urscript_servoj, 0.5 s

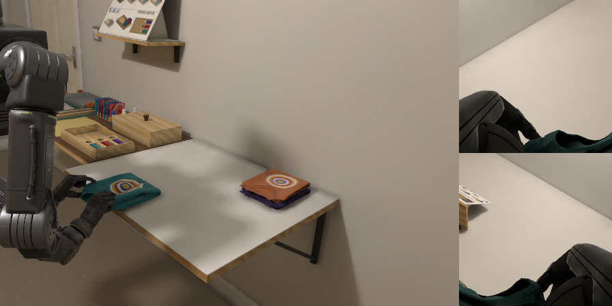R joints -19 20 -49 79 -146 -74 150, 299 -66 810, 95 25 -20, 20 2 98, 13, tips 12 21 105, 13 57 105, 5 37 62, -8 34 56, -18 33 50. L joints -20 19 -48 79 -147 -73 151, 299 62 810, 95 -25 -20, -20 2 -98, 14, tips 12 -21 105, 13 -57 105, 5 -37 62, -8 -34 56, -18 -33 50. Torso joints 781. Base. Camera -222 -1025 1385, 69 63 -35, 70 -72 7
servoj([-0.3307, 0.3464, -0.8563, 1.3731, -2.5402, -1.2896, 2.6259]) # right
rq_move(213) # right
set_thumb([0.012, 0.021, 0.105]) # right
set_index([0.013, 0.057, 0.105]) # right
set_middle([0.005, 0.037, 0.062]) # right
set_ring([-0.008, 0.034, 0.056]) # right
set_little([-0.018, 0.033, 0.050]) # right
servoj([-0.3422, 0.3287, -0.8342, 1.3717, -2.5666, -1.2766, 2.6393]) # left
rq_move(212) # left
set_thumb([0.012, -0.021, 0.105]) # left
set_index([0.013, -0.057, 0.105]) # left
set_middle([0.005, -0.037, 0.062]) # left
set_ring([-0.008, -0.034, 0.056]) # left
set_little([-0.018, -0.033, 0.050]) # left
set_torso([0.781])
set_base([0.000, 0.000, 0.0000])

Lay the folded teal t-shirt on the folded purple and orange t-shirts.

servoj([-0.3178, 0.3438, -0.8550, 1.3673, -2.5350, -1.2822, 2.6294]) # right
set_index([0.012, 0.058, 0.105]) # right
servoj([-0.3302, 0.3260, -0.8334, 1.3662, -2.5617, -1.2699, 2.6421]) # left
set_thumb([0.012, -0.021, 0.104]) # left
set_middle([0.005, -0.037, 0.063]) # left
set_ring([-0.008, -0.035, 0.055]) # left
